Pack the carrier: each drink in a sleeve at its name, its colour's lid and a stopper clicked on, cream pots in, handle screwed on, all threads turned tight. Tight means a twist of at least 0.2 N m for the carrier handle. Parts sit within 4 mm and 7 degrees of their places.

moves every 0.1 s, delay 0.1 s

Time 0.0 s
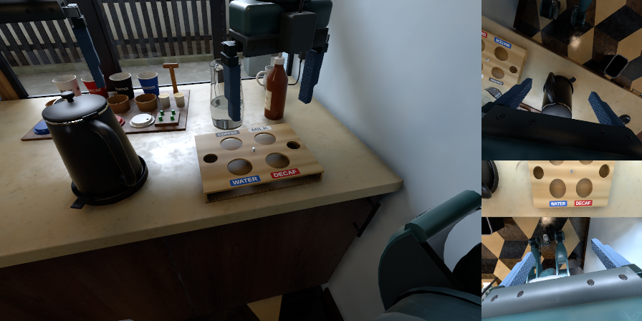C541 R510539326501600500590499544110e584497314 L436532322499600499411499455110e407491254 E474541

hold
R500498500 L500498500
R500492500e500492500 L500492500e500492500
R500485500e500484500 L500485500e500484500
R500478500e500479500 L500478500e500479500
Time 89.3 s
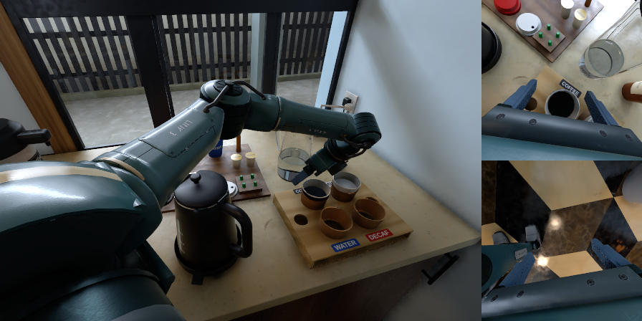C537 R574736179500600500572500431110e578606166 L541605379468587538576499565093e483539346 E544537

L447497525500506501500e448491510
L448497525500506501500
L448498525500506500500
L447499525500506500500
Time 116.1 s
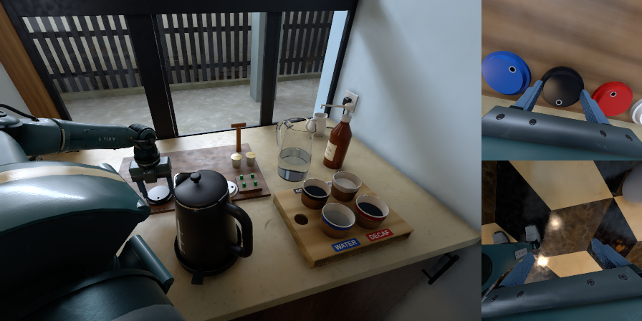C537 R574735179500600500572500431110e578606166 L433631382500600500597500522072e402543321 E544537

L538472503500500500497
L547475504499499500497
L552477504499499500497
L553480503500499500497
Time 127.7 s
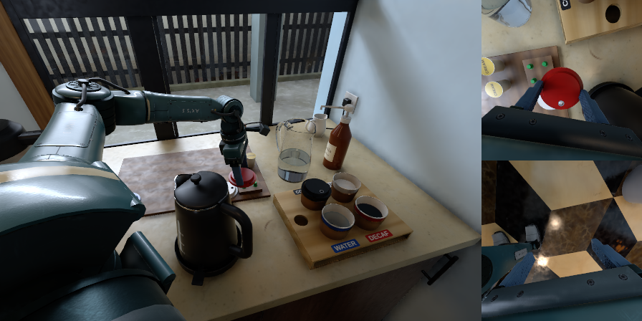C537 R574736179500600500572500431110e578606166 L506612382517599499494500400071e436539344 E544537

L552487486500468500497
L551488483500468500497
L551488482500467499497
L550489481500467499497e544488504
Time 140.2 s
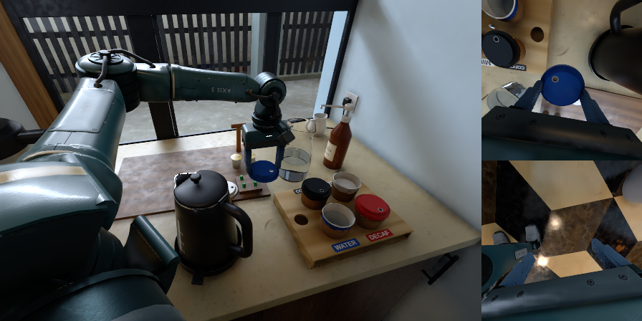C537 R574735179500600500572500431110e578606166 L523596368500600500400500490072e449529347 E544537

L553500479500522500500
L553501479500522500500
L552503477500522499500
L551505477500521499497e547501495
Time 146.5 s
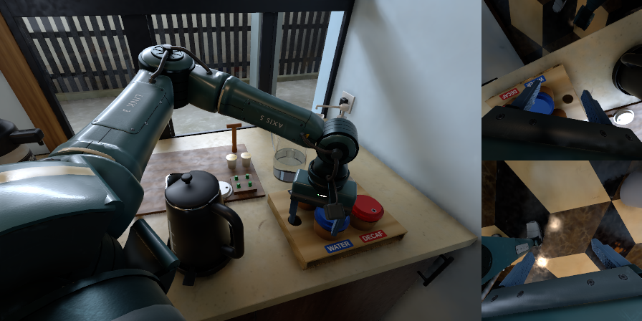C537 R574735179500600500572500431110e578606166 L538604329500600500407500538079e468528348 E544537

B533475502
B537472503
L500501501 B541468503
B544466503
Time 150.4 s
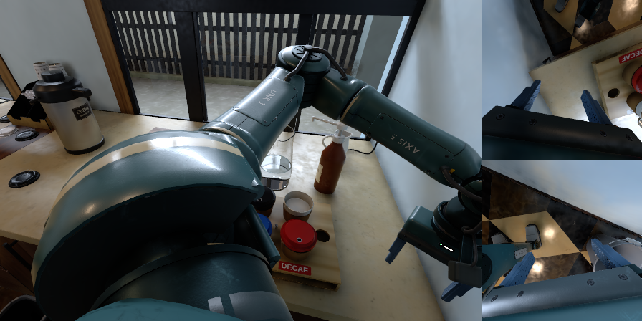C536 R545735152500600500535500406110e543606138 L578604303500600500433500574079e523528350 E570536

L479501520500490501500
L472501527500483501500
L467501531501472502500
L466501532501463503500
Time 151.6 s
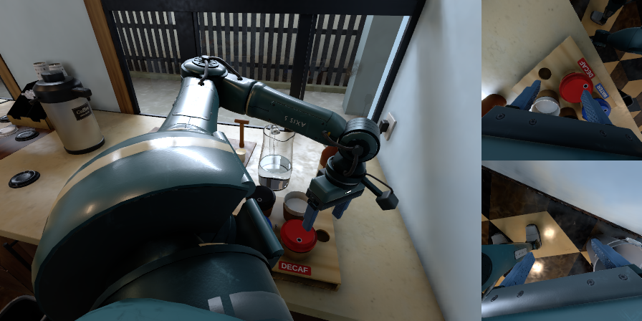C536 R545735151500600500535500406110e543606138 L542605336491600502418494443079e475537360 E570536

L469501529505457502500
L469501528506457503500
L469501529506458503500
L470501529506458502500
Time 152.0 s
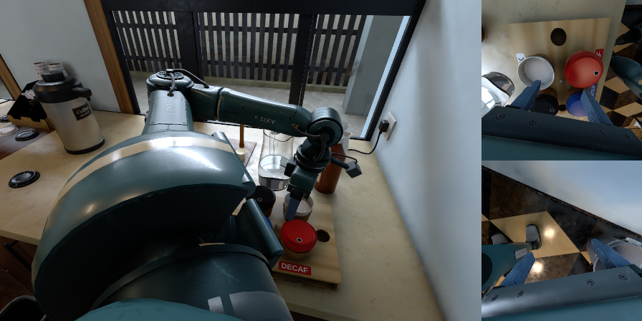C536 R545735151500600500535500406110e543606138 L528605349487599502468498405079e460542357 E570536

L469501529507458502500e473513488
L469501529507458502500e475515488
L470501529508458502500
L469501529508458502500
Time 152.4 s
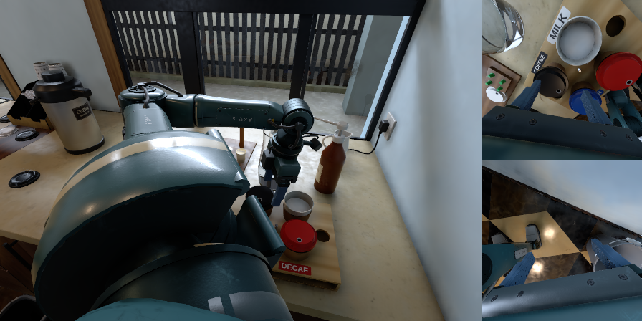C536 R545735152500600500535500406110e543606138 L515605361483599503529507405079e449548352 E570536

L469500529509458502500
L469500529509458501500e485511489
L469501529510458501500e486507490
L469501529510458501500e488499492
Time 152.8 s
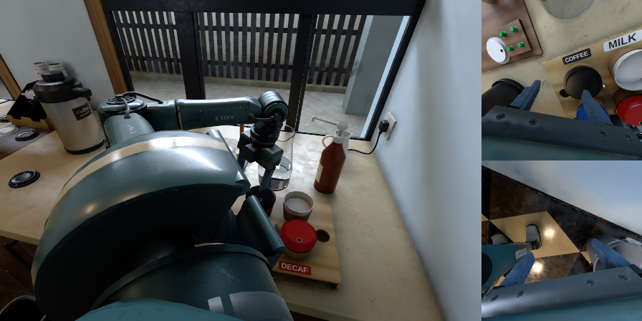C536 R545735151500600500535500406110e543606137 L502605373479598503579519441079e441551347 E570536

L469501529510459502500e489497493
L470501529510459501500e494502495
L470503529511458501500e494503495
L470504529512459501500e496505496
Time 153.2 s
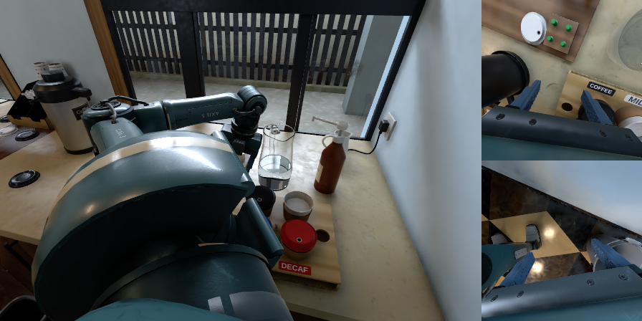C536 R545735151500600500535500406110e543606138 L487606387475597504596525509079e438551344 E570536

L469505529512459501500e497504497
L470506528512459501500e498503498
L470508528513459501500e500501500
L471511528513460501500e502503501
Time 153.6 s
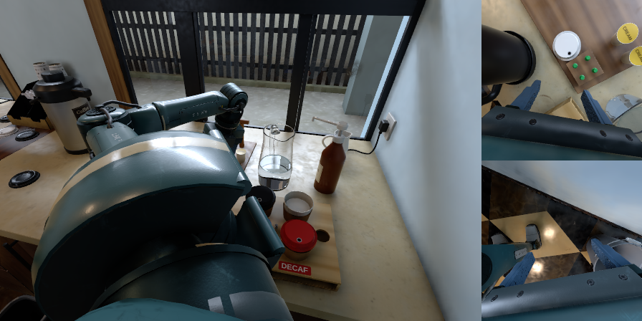C536 R545735152500600500535500406110e543606137 L474608399471595505573519566079e437552344 E570536

L470516528513460501500e505504503
L471521528513462501500
L476527524511471500500
L482531518508480500500
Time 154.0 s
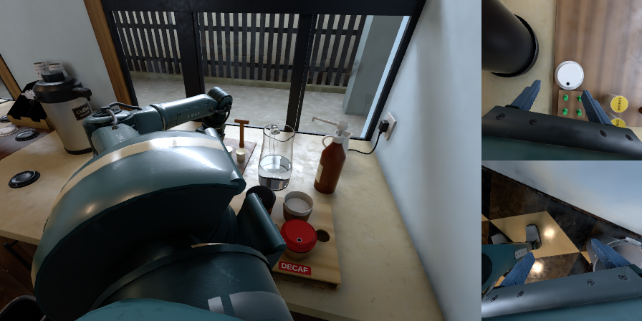C536 R545735151500600500535500406110e543606138 L463616409467594505532506595079e440553345 E570536

L490526510505489500500
L496518504502494500500
L500509501501498500500
hold
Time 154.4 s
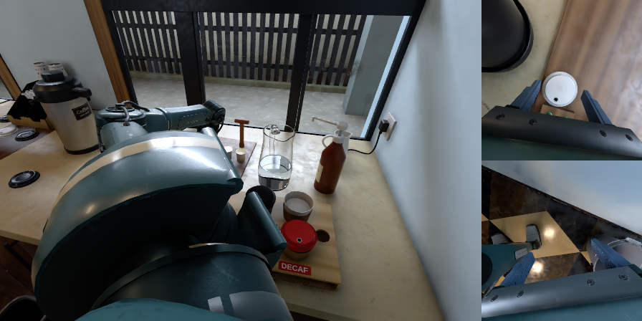C536 R545735151500600500535500406110e543606138 L459626413466594505517500599079e442553347 E570536

L500501499
hold
L500500500
hold
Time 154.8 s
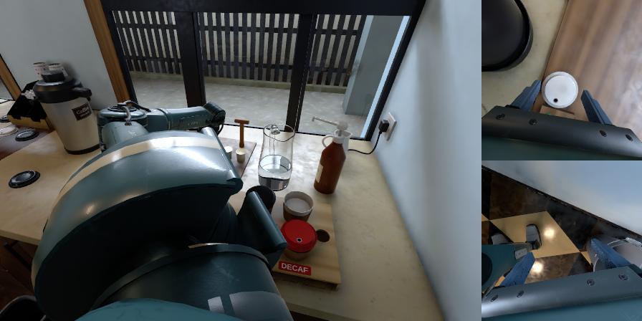C536 R545735151500600500535500406110e543606138 L459626413466594506517500599079e442553347 E570536

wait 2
L502505501e502503500
L502511501
L502515501
L501516501500500500497
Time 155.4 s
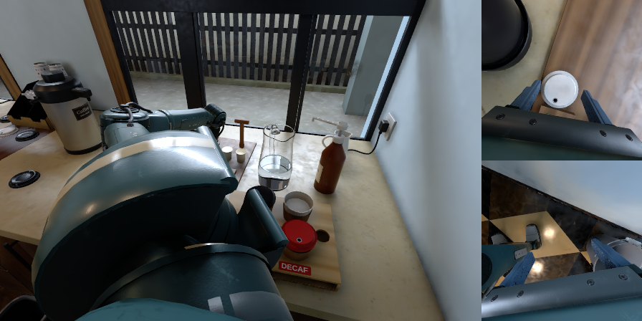C536 R545735151500600500535500406110e543606138 L460629413466594506517500599079e444554348 E570536

L501514501
L500510500500500500497
L500505500
L499503500500500500497
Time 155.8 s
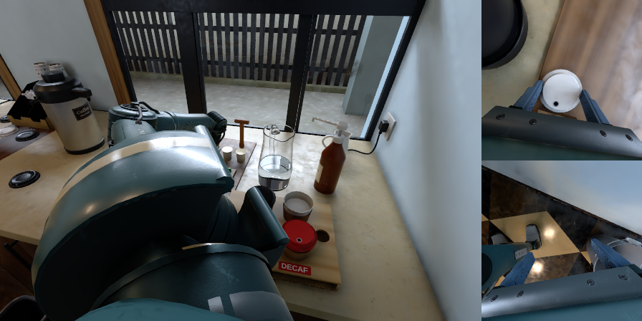C536 R545736152500600500535500406110e543606138 L460634414466594506517500599073e446553350 E570536

hold
L499502500500500500497
L499502500500500500497
L499502500500500500497
L499501500500500500497
L499496500500500500497
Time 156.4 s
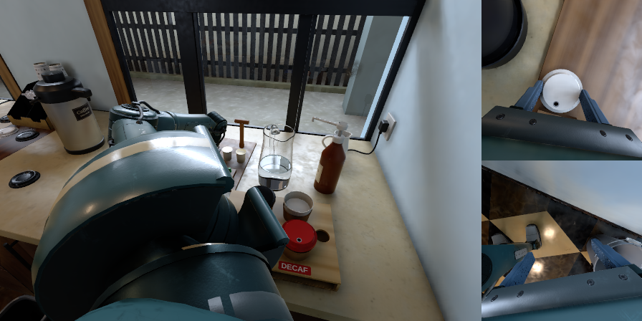C536 R545736152500600500535500406110e543606138 L460634414466594506517500599071e446553350 E570536

L500487499500500500497
L505475495500502500497
L510466491500506500497
L519463484500513500497
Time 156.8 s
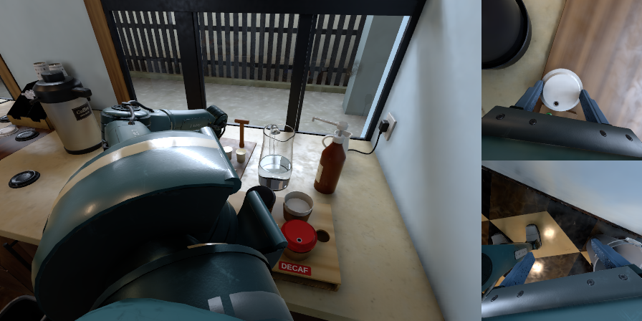C536 R545735151500600500535500406110e543606138 L462624412467594507521500598071e441553347 E570536

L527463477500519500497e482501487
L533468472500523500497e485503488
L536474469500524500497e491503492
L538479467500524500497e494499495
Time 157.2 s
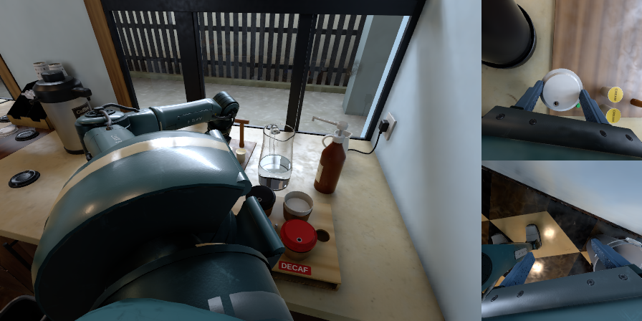C536 R545735151500600500535500406110e543606138 L475611401471594518550499587071e435553342 E570536

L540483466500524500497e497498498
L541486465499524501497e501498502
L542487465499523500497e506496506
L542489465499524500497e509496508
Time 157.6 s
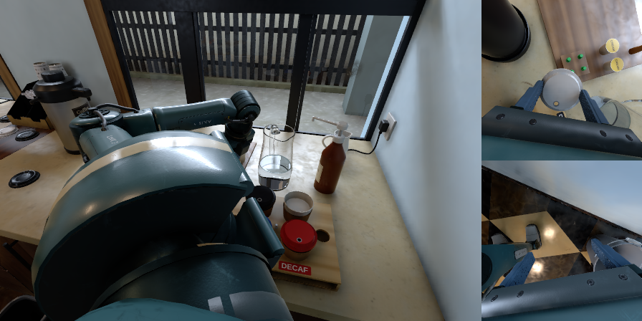C536 R545735151500600500535500406110e543606137 L493604386478594527577500564068e435552342 E570536

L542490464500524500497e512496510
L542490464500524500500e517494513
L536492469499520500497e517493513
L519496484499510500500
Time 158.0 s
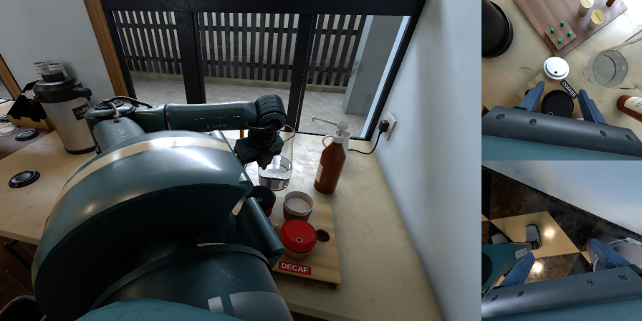C536 R545735152500600500535500406110e543605137 L511599371488594532594500534062e441550347 E570536

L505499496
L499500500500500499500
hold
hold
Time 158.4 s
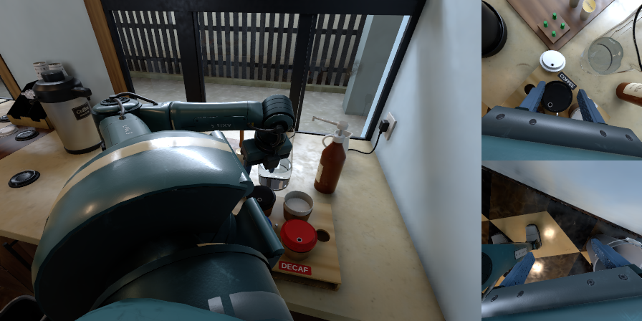C536 R545735151500600500535500406110e543605137 L511599371489594533594500533062e442549348 E570536

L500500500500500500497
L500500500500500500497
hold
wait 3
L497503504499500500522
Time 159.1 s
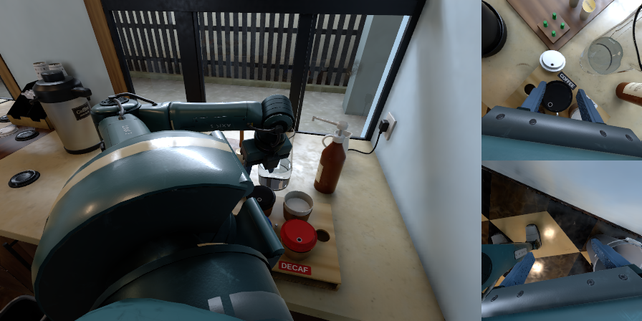C536 R545735151500600500535500406110e543605137 L511599371489594533594500533059e442549348 E570536

L493507508497500499500
L488511512493501497500
L485514515489501496500
L483517518487502496500
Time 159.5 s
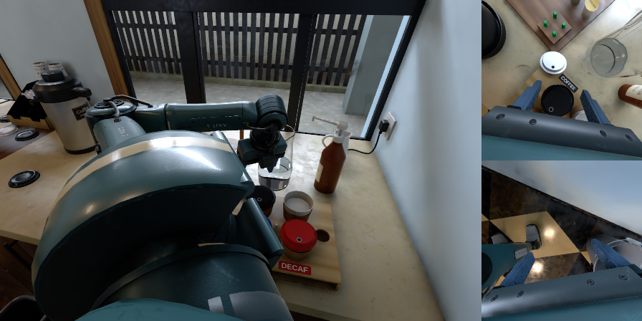C536 R545735152500600500535500406110e543605137 L507603374492596526595500532081e437551344 E570536

L482519521485502495500
L482520520484502495500e495506495
L483521519484502495500e500506499
L486521515487502495500e503502502
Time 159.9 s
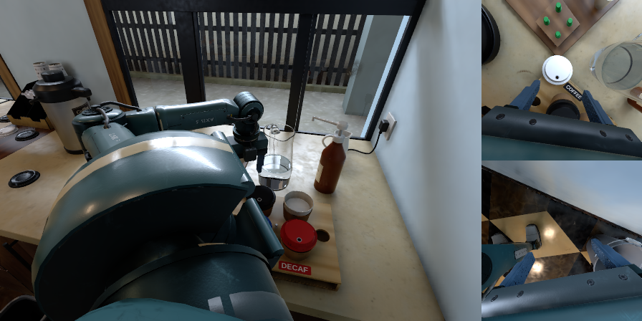C536 R545735151500600500535500406110e543606137 L499612384500600500596500530081e436553343 E570536

L490520511489501496500e505501504
L493517506493501498500
L497513504496501499500
L499508501
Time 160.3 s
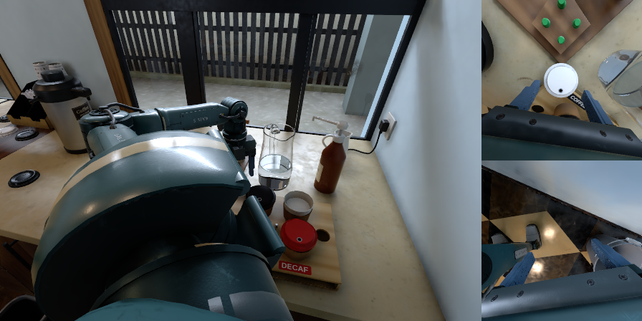C536 R545735151500600500535500406110e543605137 L496619387504599488596500528081e438553344 E570536

hold
hold
L500500500
hold
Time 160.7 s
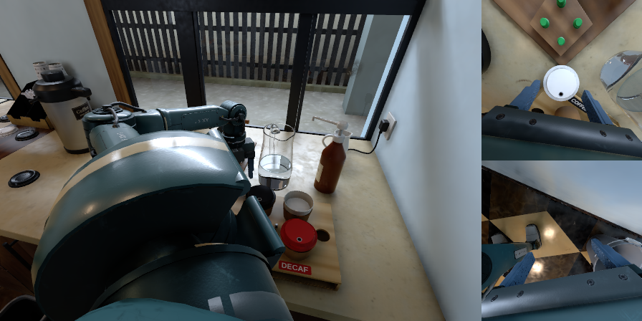C536 R545735151500600500535500406110e543605137 L495620387504599488596500528081e438553344 E570536

hold
L501507498
L502514497
L502518498
L501518499500499500497
